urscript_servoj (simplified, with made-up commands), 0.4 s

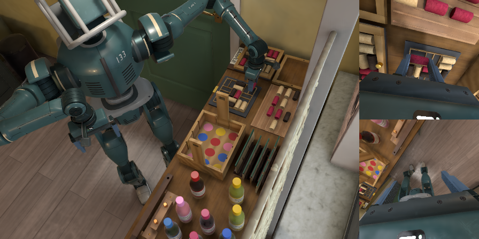R joints 115 39 -86 119 -63 97 -97, 333 -115 352, 0 0 -100, 0 -100 0, 110. L joints 95 120 -118 108 84 -68 25, 190 558 63, 3 -7 -100, 58 -81 7, 44. Torso joints 489. Base. Camera 968 6 1221, -55 13 -82, 42 90 -13
right: servoj([2.0157, 0.6754, -1.5075, 2.0829, -1.0977, 1.6899, -1.6937])
right: rq_move(0)
left: servoj([1.6639, 2.0890, -2.0573, 1.8797, 1.4705, -1.1866, 0.4304])
left: rq_move(153)
set_torso([0.489])
set_base([0.000, 0.000, 0.0000])

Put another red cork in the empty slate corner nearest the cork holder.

left: servoj([1.6726, 2.0863, -2.0716, 1.8756, 1.4647, -1.1806, 0.4331])
left: rq_move(166)
set_base([0.000, 0.000, 0.0001])
